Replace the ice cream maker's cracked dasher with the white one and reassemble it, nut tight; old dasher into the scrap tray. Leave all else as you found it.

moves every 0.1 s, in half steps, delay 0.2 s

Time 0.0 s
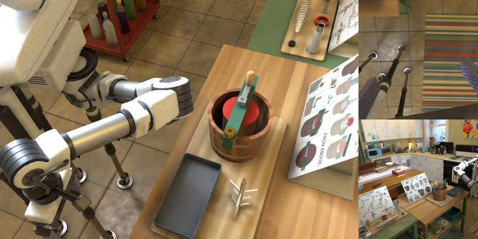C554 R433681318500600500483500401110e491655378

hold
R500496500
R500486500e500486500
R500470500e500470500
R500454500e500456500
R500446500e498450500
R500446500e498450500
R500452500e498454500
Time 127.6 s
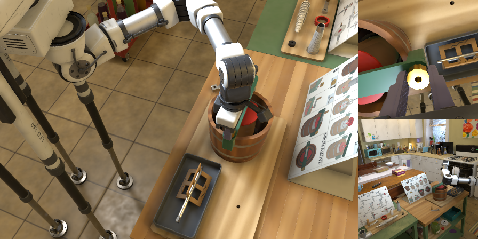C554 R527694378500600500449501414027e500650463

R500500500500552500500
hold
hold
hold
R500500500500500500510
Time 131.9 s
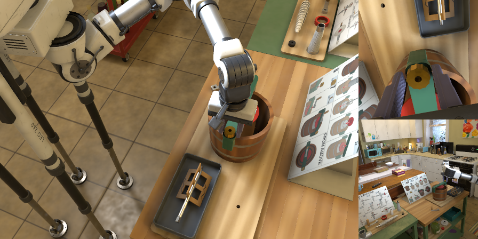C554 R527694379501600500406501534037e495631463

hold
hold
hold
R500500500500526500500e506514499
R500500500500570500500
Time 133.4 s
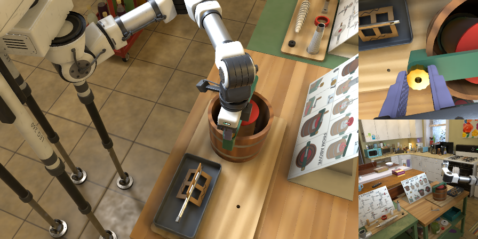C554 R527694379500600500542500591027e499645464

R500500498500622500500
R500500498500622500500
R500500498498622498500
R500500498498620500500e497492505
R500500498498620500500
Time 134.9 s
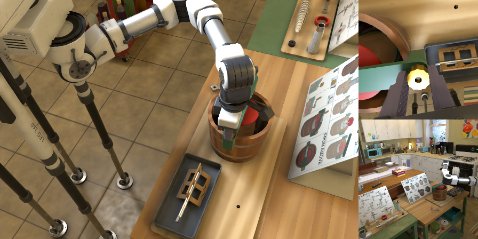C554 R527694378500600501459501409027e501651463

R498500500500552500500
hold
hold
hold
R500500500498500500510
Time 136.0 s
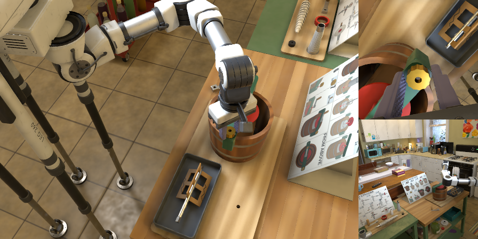C554 R527694378500600500412500453037e501654463

R502500500500430500500
R500500500500394500500e491452506
R500500500500380500500
R500498502500380500500
R500500500498380500500e492468501
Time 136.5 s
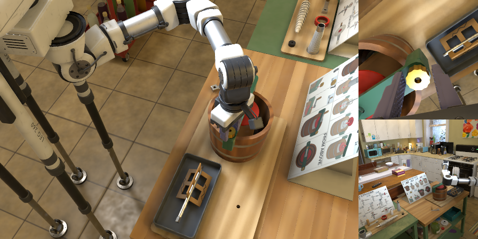C554 R527694378500600500438501422037e500650463

R500500500498380500500
R500500500500378500500
R500498500500378502500
R500500500498378502500e498490498
R500500500498380500500
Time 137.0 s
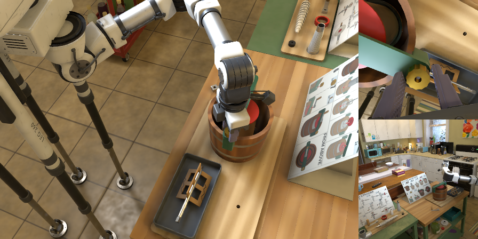C554 R527694378500600501536500407037e498640463

R500500500500380500500
R500498500500380500500
R500500500500378500500
R500500500500378500500
R500500500500378500500e494482499
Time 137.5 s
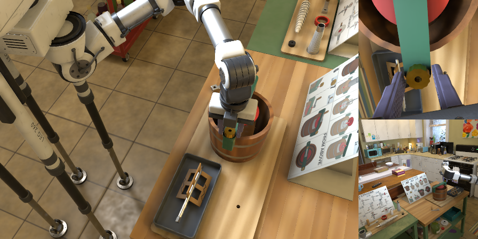C554 R527694378500600500599500484037e497635463

R500500500500380500500e498494500
R500500500500380500500e503514506
R500500500500380500500
R500500500500378500500e498500502
R500500500500378500500e500502502
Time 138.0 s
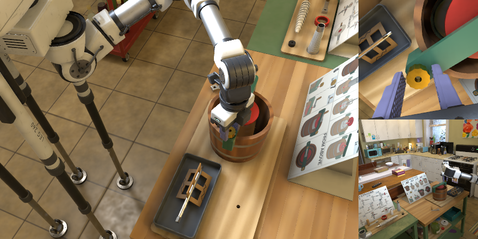C554 R527694379500600500563500578037e496632463

R500500500498378500500e500502500
R500500500500380500500e502508502
R500500500500380500500
R500500498500380500500e502500498
R500500500500378502500e502504500
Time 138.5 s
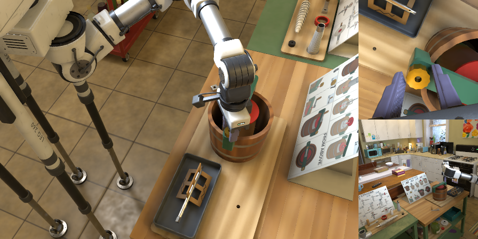C554 R527694379500600500464500593037e496632463

R500500500500404502500
R500500502500448500500
R500500500
hold
R500500500500500500463
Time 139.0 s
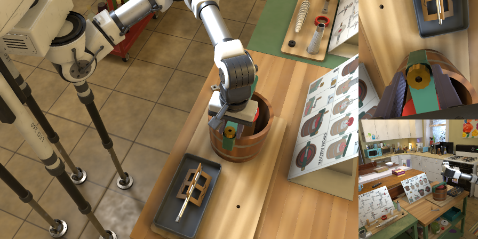C554 R527694379500600500406500535037e496632463

hold
R500500500
hold
hold
hold
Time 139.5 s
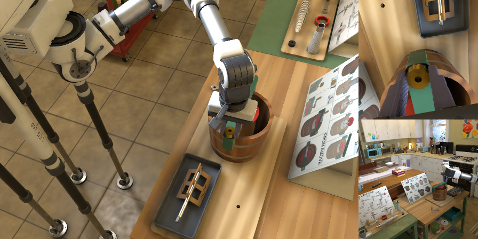C554 R527694379500600500406500534027e495631463

R500500500500526500500
R500500500500570500500e509528503
R500500500500606500500
R500500500500620500500
R500500500500620500500
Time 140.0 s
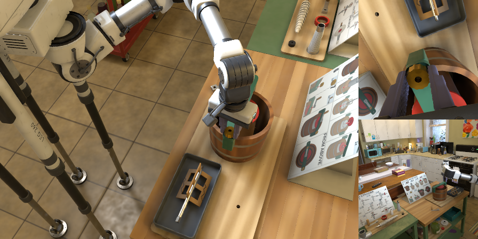C554 R527694379500600500420500560027e496633463

R500500500500620500500
R500500500500622500500
R500500500500622500500
R500500500500622500500
R500500500500620498500
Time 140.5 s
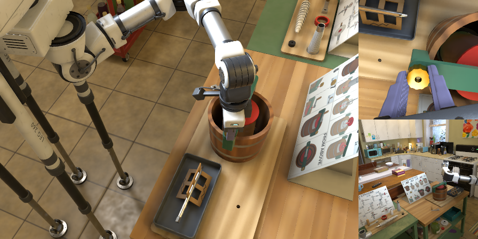C554 R527694379500600500512500599027e498641464

R500500500500620498500e506528499
R500500500500622500500
R500500500500622500500
R500500498500622500500
R500500500500620500500
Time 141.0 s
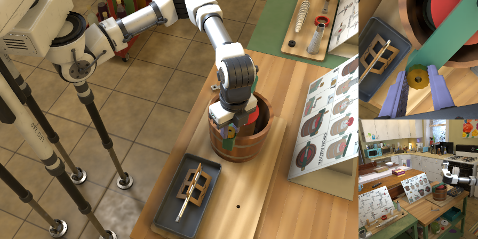C554 R527694379499600500592500539027e500648463

R500500500498622500500e497492505
R500500500498622500500
R500500500500622500500
R500500500500620500500
R500500498500620500500e500504502
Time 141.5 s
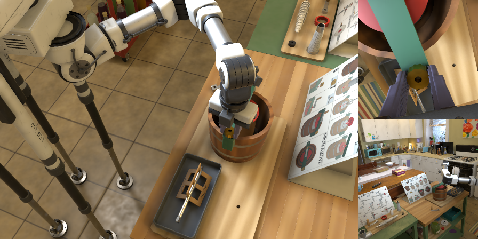C554 R527694379500600501580501440027e500649463

R500500500500622500500e496484503
R500500500498622500500
R500500500498622500500
R500500500498620500500
R500500500498620500500
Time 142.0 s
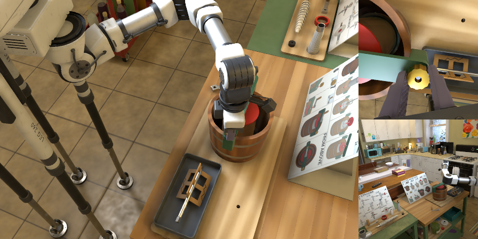C554 R527694379500600501489501401027e500649463

R500500500498620500500
R500500500498596500500
R500500500498552500500
hold
R500500500498502500500
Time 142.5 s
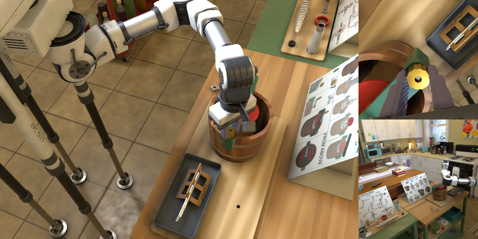C554 R527694379500600501413501450027e501653463

hold
R500500500500500500510
hold
hold
R500500500498500500500
R500500500498494500500
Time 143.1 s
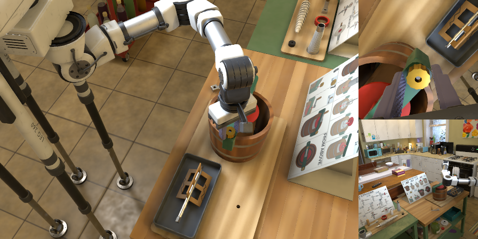C554 R527694379500600501412501452037e501653463

R500500500500456500500
R500500500500416500500
R500500498500392500500
R500500500500386500500
R500500500500386502500
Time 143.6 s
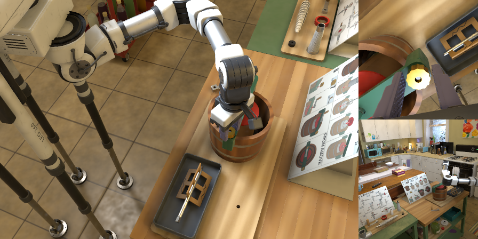C554 R527694379500600500436500424037e501652463

R500500500500386500500
R500500500500386500500
R498500500500386500500
R500500500498386500500
R500500500498386500500
